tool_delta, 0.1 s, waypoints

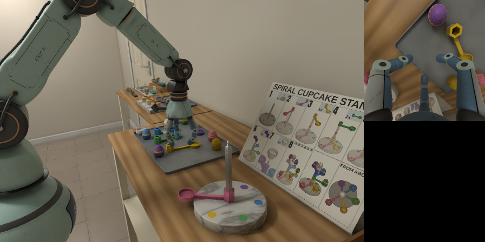R -37 376 859, -6 100 -3, 72 7 69, 56, tips 0 -35 146, 31 18 146, -31 18 147. Base. Camera 1344, -3 33 94, 100 8 0

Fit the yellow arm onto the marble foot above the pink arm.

R550520500494510457501t500500500i501501500m500500500 B500500500
